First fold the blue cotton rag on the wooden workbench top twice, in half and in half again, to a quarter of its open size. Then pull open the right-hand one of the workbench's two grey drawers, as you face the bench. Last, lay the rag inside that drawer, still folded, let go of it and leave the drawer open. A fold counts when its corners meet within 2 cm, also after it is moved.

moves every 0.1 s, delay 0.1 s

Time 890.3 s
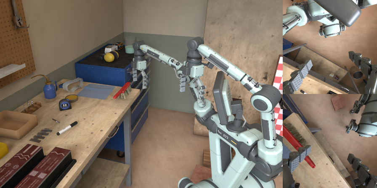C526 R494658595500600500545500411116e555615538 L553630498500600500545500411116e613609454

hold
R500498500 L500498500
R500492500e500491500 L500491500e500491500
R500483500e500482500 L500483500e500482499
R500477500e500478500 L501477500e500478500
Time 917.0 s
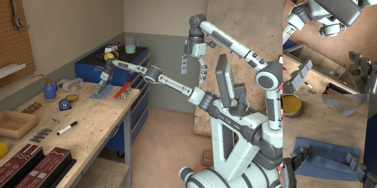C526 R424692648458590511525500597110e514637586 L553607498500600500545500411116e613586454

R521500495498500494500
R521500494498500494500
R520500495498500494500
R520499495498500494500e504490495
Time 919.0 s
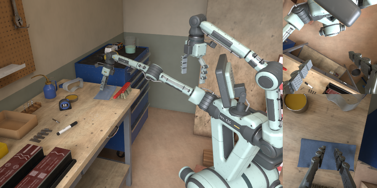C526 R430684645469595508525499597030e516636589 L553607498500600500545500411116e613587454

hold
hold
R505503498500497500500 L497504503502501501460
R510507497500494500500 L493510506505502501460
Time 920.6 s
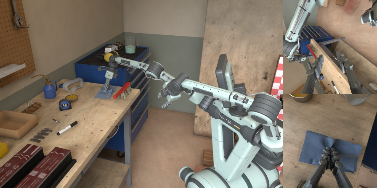C526 R434690644468595505516500599002e516631583 L523651526476569569531572438045e597605424

L466542521513490506500
R500500500 L466542520512488506500
R499492500503501499500 L466542519510488505500
R499481499506500499500 L466542518508487505500
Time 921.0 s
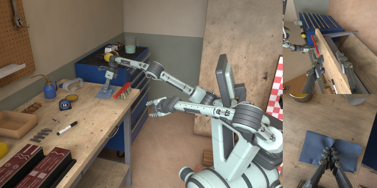C526 R434690644468595505516500599002e516631583 L508669536459551576531586459045e584614426

R499469496509500498500 L465543516507486505500
R499462495511500498500 L466543516506486504500
R498459494512500498500 L466543515505486504500
R498459493513500498500 L466544515503486504500e475521546
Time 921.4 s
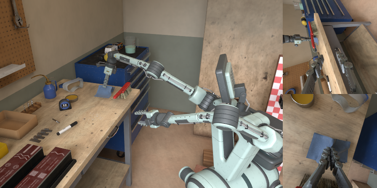C526 R434678643470594518516487598002e517627577 L493687543442539572532591476045e571621440

R498460491513500497500 L467544515502485503500e475529543
R497464487512500498500 L467543513501485502500e477536537
R496485481508500499500 L471540511500486502500e481538531
R496507476 L477533510499488502500e485537525
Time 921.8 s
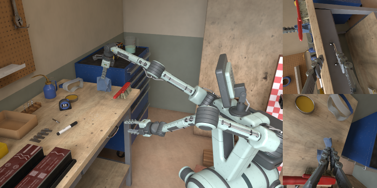C526 R433660638473590535515468594002e517624569 L478706550427534559532594486045e560634457

R496520476 L484524507498492501500e490529514
R496524476 L491515504499495500500e494520506
R496525475 L496507501e497511502
R496525474
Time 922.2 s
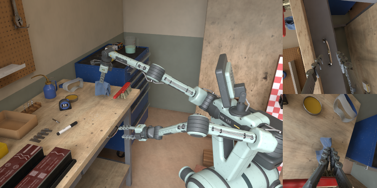C526 R431666628473589537515466593002e516625556 L471717553419533549532594490045e555647464

R496524475
R496522475
R497520476500500499500
R496518476
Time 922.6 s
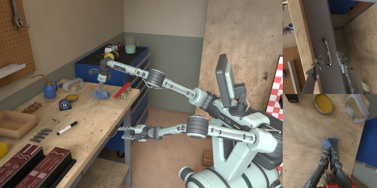C526 R429677617473589537515466593002e516628545 L470718553419533548532594490045e555648464

R496516477
R497514479
R497511481
R497509483
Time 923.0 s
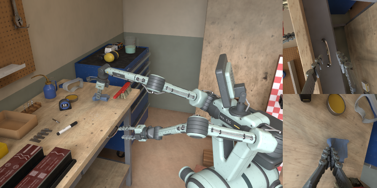C526 R428684606474589538515465593002e516632538 L470718553419533548532594490045e555648464

R498507486
R498505488500500500524
R499503493
hold
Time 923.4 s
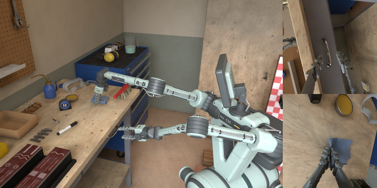C526 R427687600474589538515465593002e516634533 L470718553419533548532594490045e555648464

hold
hold
hold
hold
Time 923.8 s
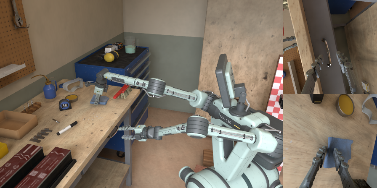C526 R427688599474589538515465593026e516634533 L470718553419533548532594490045e555648464

R500499500
hold
hold
R499499500
R499498501498500500500
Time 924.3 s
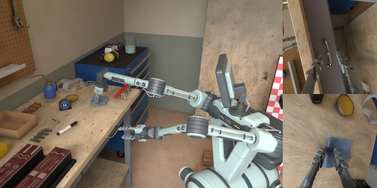C526 R427688599474589538515465593026e516634533 L470718553419533548532594490045e555648464

R500496501495501499500
R501494502491501498500
R500492502489501497500
R500491502488501497500
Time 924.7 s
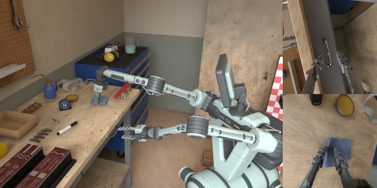C526 R426686600476592531515472595026e515632538 L470718553419533548532594490045e555648464

R500492501489501498500
R500494501491501499500
R500496501494500499500
R500498501
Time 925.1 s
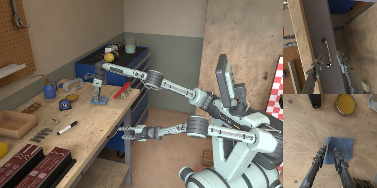C526 R426682600479596516516487598026e514630550 L470718553419533548532594490045e555648464

hold
hold
R501499504500498500491
R503498508499494501500
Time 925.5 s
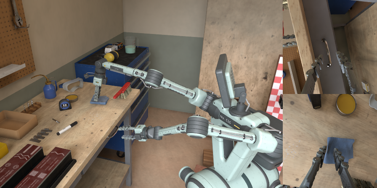C526 R427682601480597514516489598026e514630552 L470718553419533548532594490045e555648464

R504497513498489503500e507487509
R505496517498486503500e508485515
R506497519498485503500
R507498520498484503500
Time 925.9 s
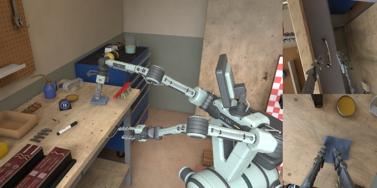C526 R428680606475596509501491600017e516625556 L470718553419533548532594490045e555648464

R507498521498484503500
R506499521497484502500
R506500521497484502500
R506501521497484502500
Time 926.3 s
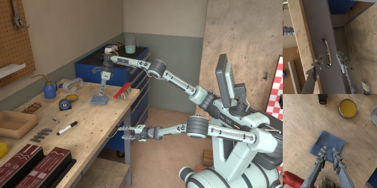C526 R431680615470595498477495597017e518621567 L470718553419533548532594490045e555648464

R507503519497483502500
R506506519497484502500
R505509518497485502500
R504510515497486501500
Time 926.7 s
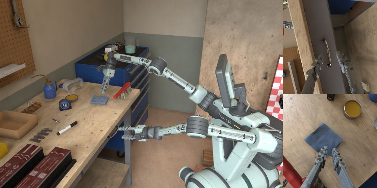C526 R434681624469594486454498589017e520623580 L470718553419533548532594490045e555648464

R503509510498490501500
R502507505499493501500
R501503501
hold
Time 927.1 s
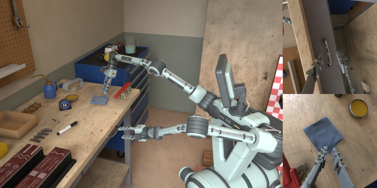C526 R435685628471593478439500580017e520628589 L470718553419533548532594490045e555648464

R500500500
hold
R500501500
R500506500
R500512500
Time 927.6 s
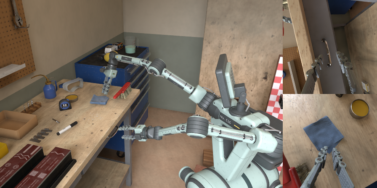C526 R435685629471593478439500579017e520628589 L470718553419533548532594490045e555648464

R499512500
R500509500
R500505500
R500502500
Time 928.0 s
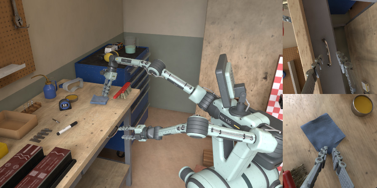C526 R435690629471593478439500579017e519629589 L470718553419533548532594490045e555648464

hold
R500502500500500500483
hold
hold
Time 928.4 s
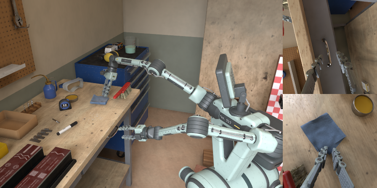C526 R435690629471593478439500579017e519629589 L470718553419533548532594490045e555648464

hold
hold
R500502501
hold
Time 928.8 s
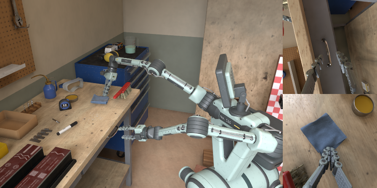C526 R435690629471593478439500579000e519629589 L470718553419533548532594490045e555648464

hold
hold
hold
hold
R500502500
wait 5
R501500498500503500500
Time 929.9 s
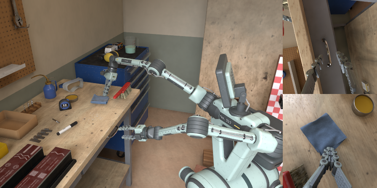C526 R435690629470593478439500579000e519629589 L470718553419533548532594490045e555648464

R504497495500506499500
R506496492500508499500
R507496491501509499500
R508498490501509499500
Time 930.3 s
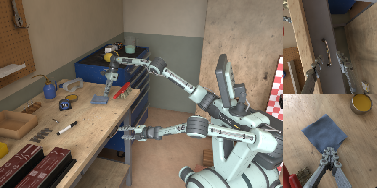C526 R437689626469593481447500585000e520625584 L470718553419533548532594490045e555648464

R507499490501509498500
R506499491501508498500
R504500492500506499500
R502500496500504499500
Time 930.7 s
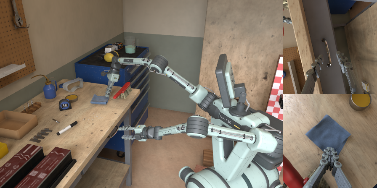C526 R440689622469594486458500591000e521619575 L470718553419533548532594490045e555648464

hold
hold
R500498500502495499500
R501496501504491498500
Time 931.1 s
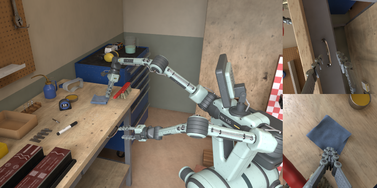C526 R440689621470594487460500591000e522618573 L470718553419533548532594490045e555648464

R500494502505486497500
R499492504507482496500
R498493506509480496500
R497495507509479495500
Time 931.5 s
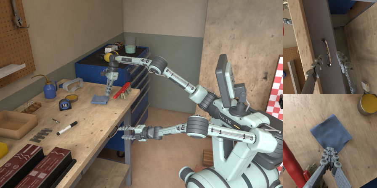C526 R440686623477597490439494579000e520620575 L470718553419533548532594490045e555648464

R496498508509479495500
R495501510509479495500
R494502509509479495500
R494503509509479495500
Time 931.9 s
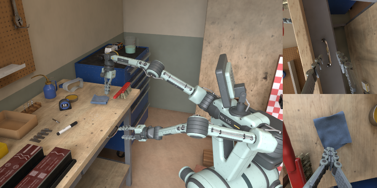C526 R438685627487599498417490554000e517627579 L470718553419533548532594490045e555648464

R494504509508480496500
R495503508507482497500
R496502505506487497500
R497502503504492498500
